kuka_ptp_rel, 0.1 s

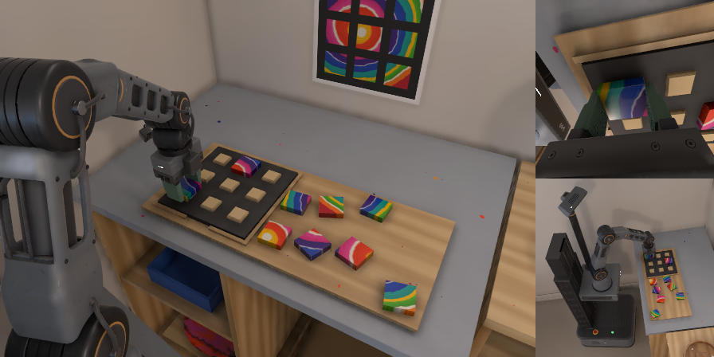R joints -29 15 113 0 52 -70, 415 194 51, -1 0 -100, 99 15 -1, 49. Torso joints 361. Base. Camera 24 -393 636, 57 51 -65, 63 -77 -5

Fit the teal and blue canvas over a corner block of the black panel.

PTP_REL {A1 0.12, A2 0.30, A3 0.17, A4 0.01, A5 -0.47, A6 -0.12}
GRIP(41.6)
